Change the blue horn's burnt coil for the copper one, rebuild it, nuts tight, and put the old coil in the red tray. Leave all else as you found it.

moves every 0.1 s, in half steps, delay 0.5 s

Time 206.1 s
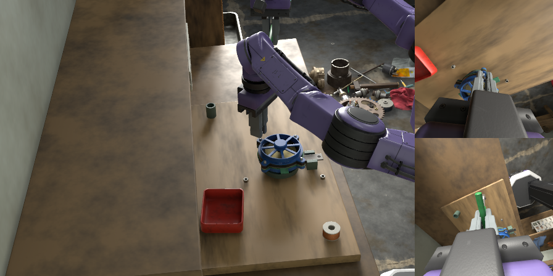C538 R523692594500600500598500483011e586675634 L511720537499600500558500581009e550666462

L440550467e489540504
L466586480e487552494
L491596494e488548490
L500582500e491540494
L502556500
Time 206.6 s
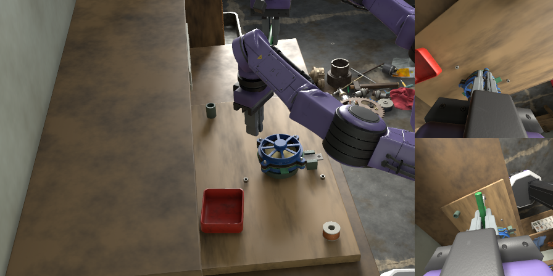C538 R523692594500600500598500483011e586675634 L508718535500600500558500581009e550666462

L502538500
hold
hold
hold
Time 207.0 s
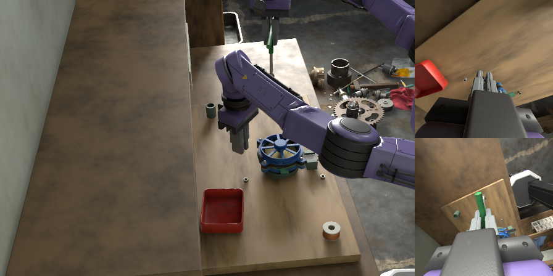C538 R523692594500600500598500483011e586676634 L500729531501600500558500581009e548674462

L500502500500500500512
hold
hold
hold
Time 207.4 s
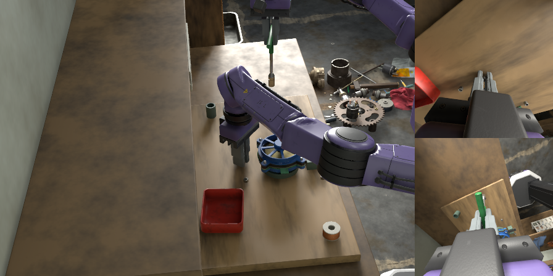C538 R523692594500600500598500483011e586675634 L500737531500600500558500581009e548677462

L502496500
L502478500
L500454500
L500420500
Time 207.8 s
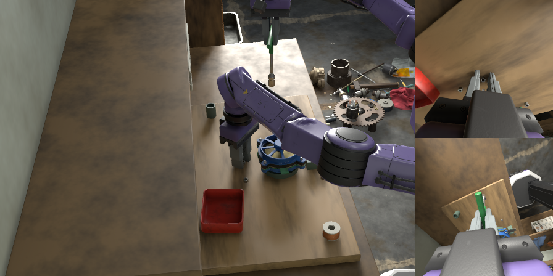C538 R523692594500600500598500483011e586675634 L500738531500600500558500581021e548677462

L502400500500502500500e510458508
L512408498500512500500e508462498
L524432495500526500521e503474485
L535460491498538500500
L543474489500544500500
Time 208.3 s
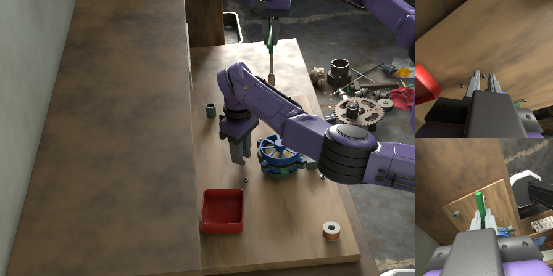C538 R523692594500600500598500483011e586675634 L500733531500600500558500581021e548676462

L547482489500544500500
L547484489500546500500
L547484489500546500500e497498466
L547484489500546498500e496502472
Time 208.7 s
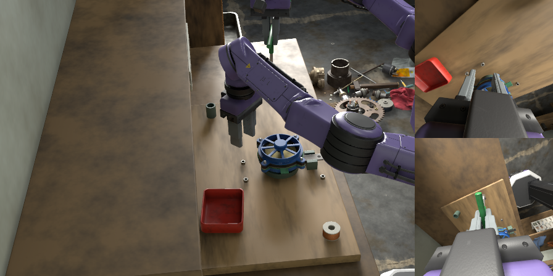C538 R523692594500600500598500483011e586675634 L503718531500600500565500576042e549669461

L547484491500544498500e497504474
L547486491498544498500
L543490491498544500500
L539496490500544500500
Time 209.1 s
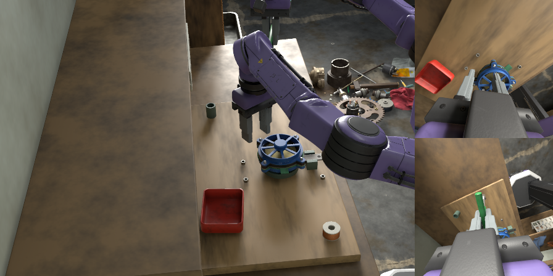C538 R523692594500600500598500483011e586675634 L511715529499600500583500555042e549666455

L527508493500538500500
L517518495500530498500
L508516498500518498500e495520497
hold
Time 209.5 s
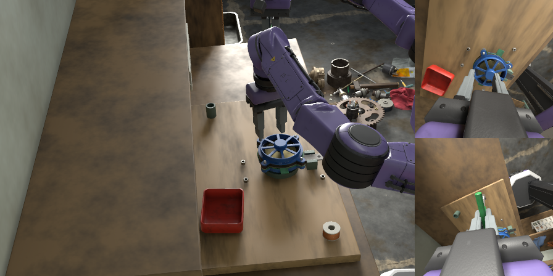C538 R523692594500600500598500483011e586675634 L519712527500600500595500530042e549666450

L502502500500502500500
hold
hold
L500512500
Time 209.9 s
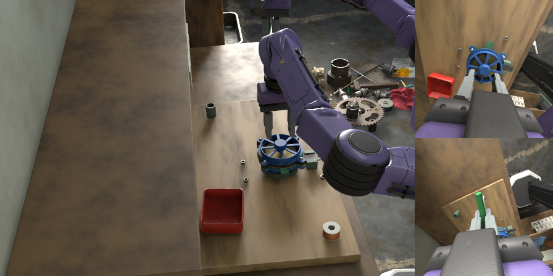C538 R523692594500600500598500483011e586675634 L523714526500600500600500509042e548667446

L498526500
L500538500
L500538500
L500526500
